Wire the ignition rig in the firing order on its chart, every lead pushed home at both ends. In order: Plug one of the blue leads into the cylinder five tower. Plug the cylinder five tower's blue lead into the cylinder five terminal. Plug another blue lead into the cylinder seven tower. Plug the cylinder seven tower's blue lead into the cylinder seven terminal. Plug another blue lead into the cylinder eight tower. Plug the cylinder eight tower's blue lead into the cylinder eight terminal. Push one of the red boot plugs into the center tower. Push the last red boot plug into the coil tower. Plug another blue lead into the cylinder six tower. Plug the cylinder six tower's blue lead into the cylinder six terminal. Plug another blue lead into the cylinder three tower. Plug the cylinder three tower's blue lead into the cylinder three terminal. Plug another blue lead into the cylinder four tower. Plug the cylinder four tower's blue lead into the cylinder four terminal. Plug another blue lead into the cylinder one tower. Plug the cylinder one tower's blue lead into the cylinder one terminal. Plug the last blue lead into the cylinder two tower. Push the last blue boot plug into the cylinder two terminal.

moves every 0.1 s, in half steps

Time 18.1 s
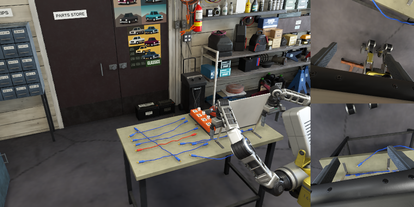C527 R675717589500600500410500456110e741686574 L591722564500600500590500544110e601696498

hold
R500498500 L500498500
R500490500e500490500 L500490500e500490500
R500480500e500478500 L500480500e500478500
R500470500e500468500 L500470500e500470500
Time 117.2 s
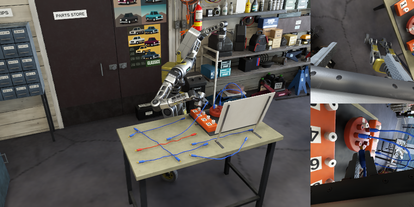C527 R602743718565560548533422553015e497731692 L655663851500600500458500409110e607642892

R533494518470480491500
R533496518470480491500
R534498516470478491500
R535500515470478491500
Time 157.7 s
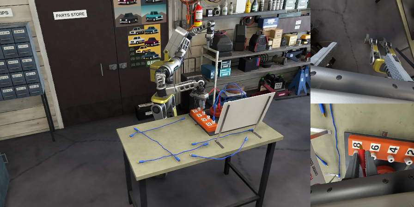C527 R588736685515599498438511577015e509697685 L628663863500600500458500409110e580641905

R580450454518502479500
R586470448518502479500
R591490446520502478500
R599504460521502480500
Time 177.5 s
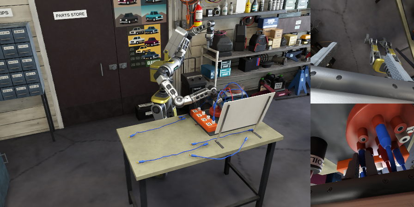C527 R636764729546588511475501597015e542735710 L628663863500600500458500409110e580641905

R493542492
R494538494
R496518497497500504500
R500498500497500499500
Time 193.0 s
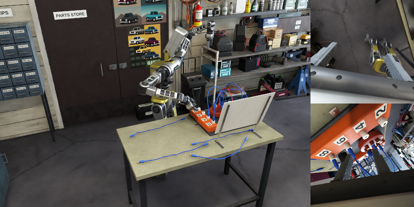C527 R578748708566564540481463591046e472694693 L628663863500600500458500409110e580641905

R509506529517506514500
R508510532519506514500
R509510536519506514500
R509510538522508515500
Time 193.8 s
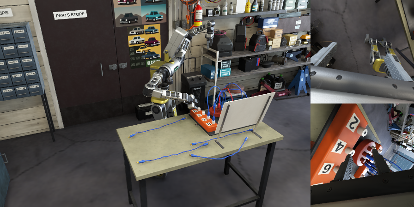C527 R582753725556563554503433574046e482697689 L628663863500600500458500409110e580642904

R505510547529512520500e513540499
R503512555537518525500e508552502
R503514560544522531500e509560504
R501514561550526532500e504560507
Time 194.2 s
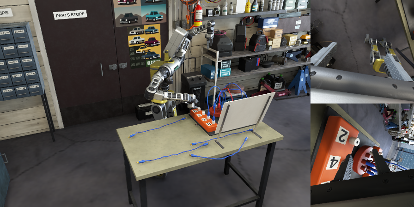C527 R583754734552559562519421558046e484703689 L628663863500600500458500409110e580642905

R499510553547526531500e499556510
R496506539539522526500e495546512
R497504527537522525500e489540513
R495504523535524526500e486540517
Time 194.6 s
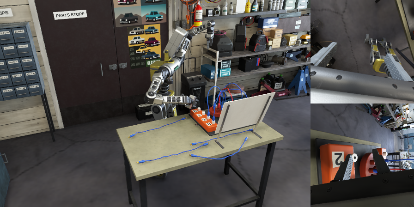C527 R582755741553550569542415530046e483714691 L628663863500600500458500409110e580642905

R493504517535524526500e481540520
R490506510535526526500e476536522
R488508502533526527500e470532524
R485508497533526527500e469528526
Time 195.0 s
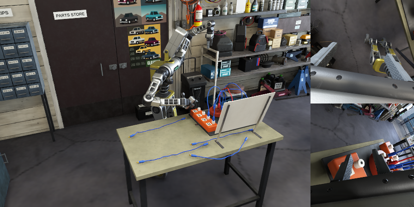C527 R579757744557542570564423495046e478722696 L628663863500600500458500409110e580642905

R485508493531528528500e465526528
R482510487530530529500e462522530
R479512482529528528500e461516528
R477514478528528526500e459510529
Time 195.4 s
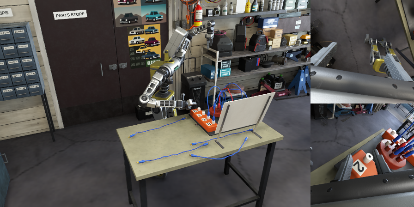C527 R575759740563539566573442464046e470726702 L628663863500600500458500409110e580642905

R475514475526528527500e460508531
R471514472523528526500e459500529
R469516472522528524500e461496528
R469516472520526523500e463492527
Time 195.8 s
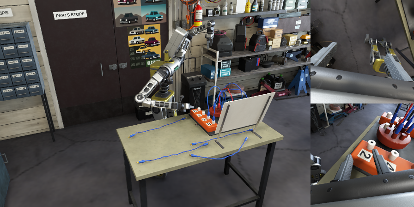C527 R569762734569541559572465440046e461727709 L628663863500600500458500409110e580642905

R469514472517524523500e466490525
R469512472516524521500e468488524
R467512473515522519500e470488524
R468512474512520518500e473486522
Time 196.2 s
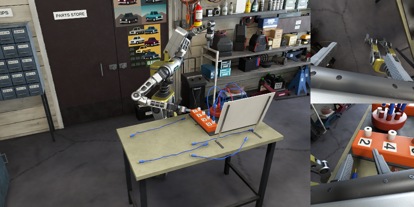C527 R561765728572545552564484425046e454724714 L628663863500600500458500409110e580642905

R471510477511518517500
R475508479509516516500
R477508483507514512500
R479506486506512511500
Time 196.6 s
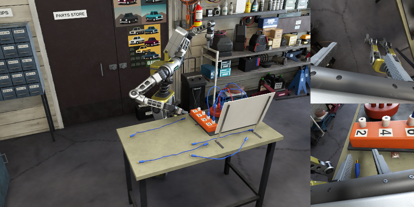C527 R556767724573549547556495417046e449721718 L628663863500600500458500409110e580642905

R482504487505510509500
R488502491504506507500
R493502495502504504500
R496502497501502502500
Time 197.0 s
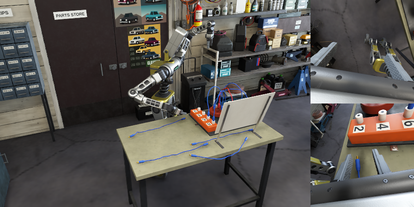C527 R553767722573552545552500415046e447720719 L628663863500600500458500409110e580642905

hold
hold
R501510511e499514510
R503520521e498530522
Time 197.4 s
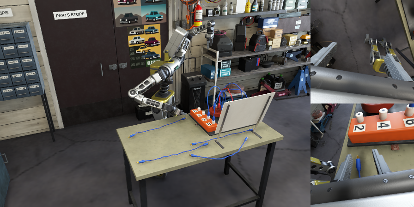C527 R554769724573552545552500415046e447721720 L628663863500600500458500409110e580642905

R503526530e498538530
R502530533e498536530
R503528530e500524521
R504522523
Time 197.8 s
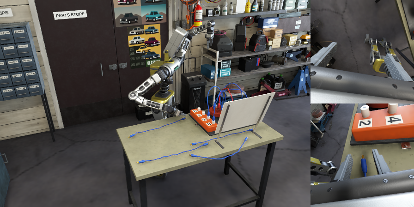C527 R554775730573551545552500415046e447728726 L628663863500600500458500409110e580642905

R501514515
R500506504
hold
hold
R500520500500502500479
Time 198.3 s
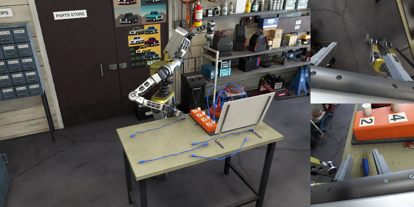C527 R554776732573552545552500415046e447729726 L628663863500600500458500409110e580642905

R500540500
R499544498
R499536498501500502500
R500528500
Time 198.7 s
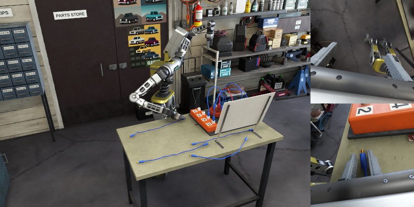C527 R554784731573552544551500414025e449732728 L628663863500600500458500409110e580642905

R500522500
R500512500
R498504501
hold
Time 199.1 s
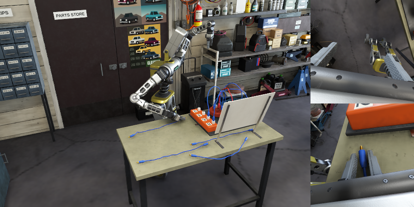C527 R554787731573552544551501414025e450734728 L628663863500600500458500409110e580642905

R500500500500500500475
hold
hold
hold
R500496500497500499500
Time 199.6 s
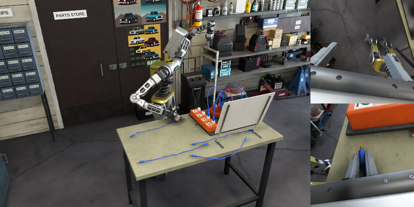C527 R554787731573552544551501414014e450734728 L628663863500600500458500409110e580642905

R504476500495496496500
R507456501491492491500
R508450502483486486500
R505454502479480482500
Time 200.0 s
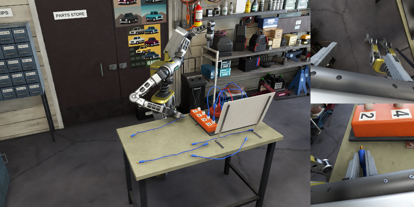C527 R555780732574551545556491418014e449732727 L628663863500600500458500409110e580642905

R505456502475478479500
R505460502476480481500
R505476502486488487500
hold
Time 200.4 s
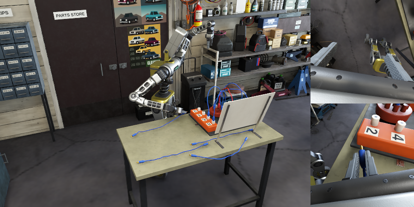C527 R557772732574549547564471429014e448731727 L628663863500600500458500409110e580642905

hold
hold
R507482501490492494500
R514464501479484486500
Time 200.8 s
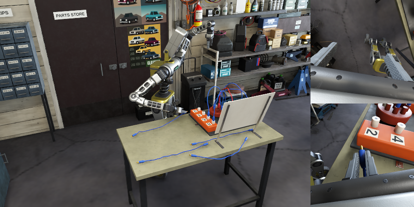C527 R557772732574548547564470430014e449731727 L628663863500600500458500409110e580642905

R518458499473480483500
R521462500473478483500
R522466499473478483500
R524468498473480483500
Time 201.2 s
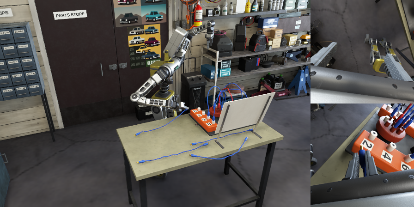C527 R562762732572549549569447451014e452731722 L628663863500600500458500409110e580642905

R526470497471480484500
R528472496471480484500
R528474496471480484500
R529476498470482487500
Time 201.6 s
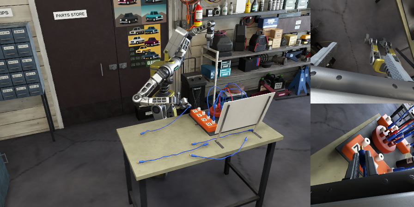C527 R567756731571551549568431475014e457730715 L628663863500600500458500409110e580642905

R529478498470482487500
R529480495470480487500
R530480493470480487500e532476458
R529480495470480487500
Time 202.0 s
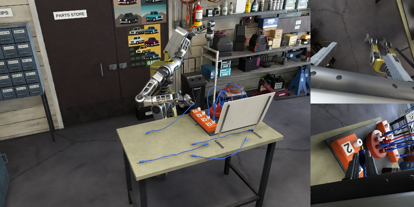C527 R573752730569555547563422498014e464727706 L628663863500600500458500409110e580642905

R529482495468480488500
R529482495469480490500
R529482495469480490500
R531484494469480490500
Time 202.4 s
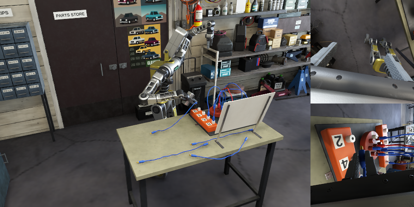C527 R580748729567561543553420529014e472720698 L628663863500600500458500409110e580642905

R531486494469480490500
R531486494470480491500
R531486494468478492500
R532486496468478492500
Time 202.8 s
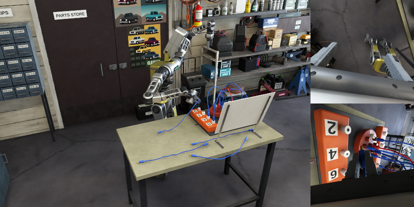C527 R586745728565565539543426551014e481718693 L628663863500600500458500409110e580642905

R534488495468478492500
R534490495469478494500
R534492495469478494500
R534494495469478494500
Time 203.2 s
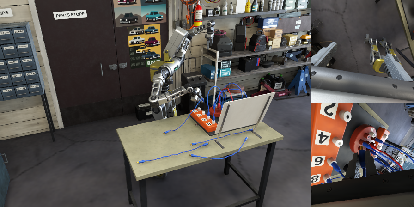C527 R594743727562571533527441576014e493724692 L628663863500600500458500409110e580642905

R534496495470478496500
R535500497469476497500
R535502497469476497500
R535504497469476497500
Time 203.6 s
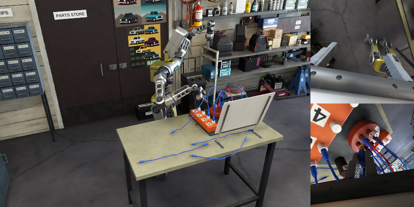C527 R602743726558577527511460591014e505727693 L628663863500600500458500409110e580642905

R535506497470476498500
R536506499471476497500
R535504501472476499500
R535506501470476500500
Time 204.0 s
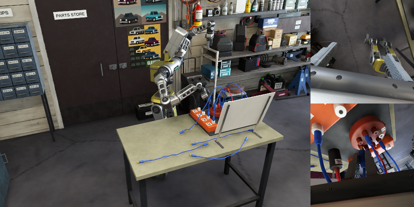C527 R609744726555581520493481598014e516727694 L628663863500600500458500409110e580642905

R536506503470476500500
R540508506471476502500
R557516512480482502500
R570528519489490501500
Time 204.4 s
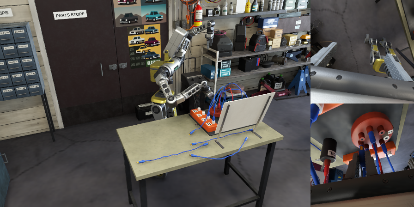C527 R619746727551585513476500597014e528727697 L628663863500600500458500409110e580642905

R553540517
R525546509
R508544502
R503534501
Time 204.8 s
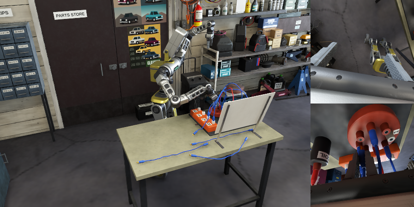C527 R627755729551585512475502597014e534730701 L628663863500600500458500409110e580642905

R500518500
hold
R498500501
hold
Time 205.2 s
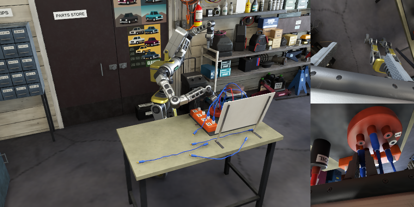C527 R627757729551585512475502597014e533731701 L628663863500600500458500409110e580642905

hold
hold
hold
hold
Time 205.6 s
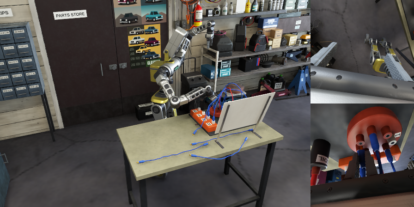C527 R627757730551585512475501597014e533731701 L628663863500600500458500409110e580642905

hold
R502506499
R501510497
R500512500
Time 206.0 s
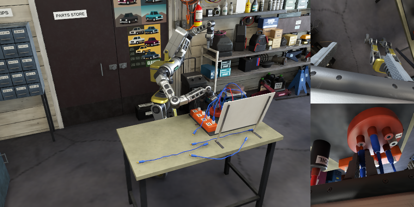C527 R627759729551585512475501597014e533731701 L628663863500600500458500409110e580642905

R500514500
R499528498501500502500
R498540496500500504500
R497546495499500507500
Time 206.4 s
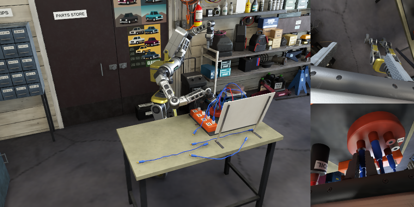C527 R627763729551585513475501597014e532733702 L628663863500600500458500409110e580642905

R496544493499502507500
R496538493499502507500
R496536493
R498518496498500505500
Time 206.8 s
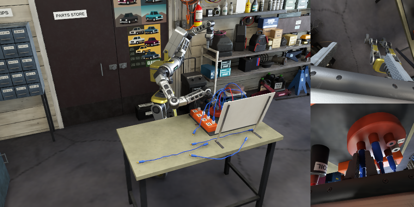C527 R627764729551585513475500597014e531733702 L628663863500600500458500409110e580642905

R500498500498500501500
R501494502
hold
hold
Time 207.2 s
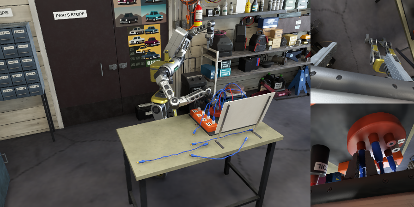C527 R627764729550585512475501597014e532733702 L628663863500600500458500409110e580642905

hold
hold
hold
hold
R499502498
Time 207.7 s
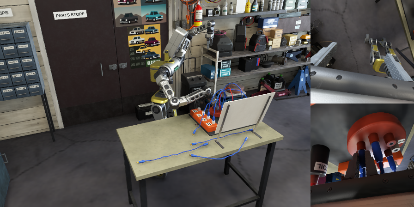C527 R627764729550586512475501597014e532733702 L628663863500600500458500409110e580642905

R499508498500500500510
R499508498501500502507
hold
hold
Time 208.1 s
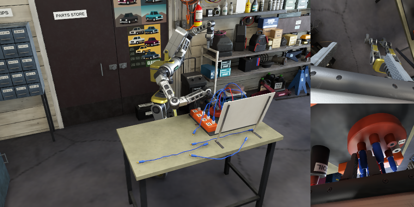C527 R627764729550586513475500597021e532733702 L628663863500600500458500409110e580642905

R497498499
R493476499499500498500
R487452498498500501500
R481444494495500512500
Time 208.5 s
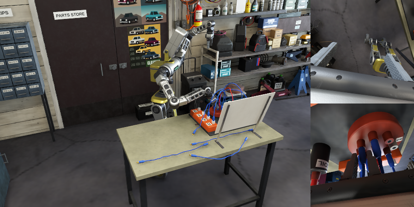C527 R625759729550586512475501597021e531732701 L628663863500600500458500409110e580642905

R478450494493500524500
R474462494493500533500
R469472490492500536500
R462482489491498534500
